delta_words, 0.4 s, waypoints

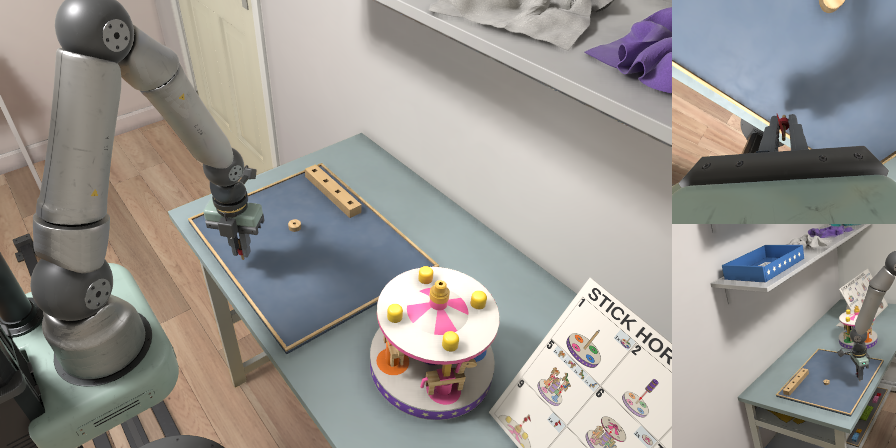R -233 867 896, 1 100 0, 97 -1 -24, 13. Camera 1708, -2 67 75, 100 3 0

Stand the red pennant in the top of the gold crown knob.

R right 108 up 67 near 73 cw 22 close 13
